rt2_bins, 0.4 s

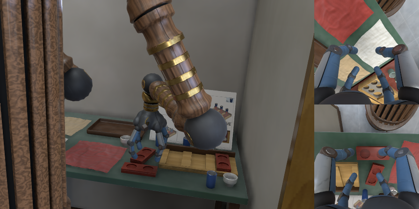R 448 -196 90, 0 0 -100, 56 83 0, 104, tips 0 -62 179, 62 0 179, 0 62 179, -61 0 179. L 448 301 199, 0 -1 -100, -98 -18 0, 79, tips 0 50 179, 49 0 179, 0 -49 179, -49 0 179. Base. Camera -587 -576 617, 91 31 -28, 34 -94 6

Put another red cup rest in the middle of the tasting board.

0 116 148 124 128 127 128 119 128 128 128 128 128 128 128 128 128 128 128 128 128 128 128 128 128 128 151 128 128 128 128 128 128 128 128 128 128 128 128 128 128 128
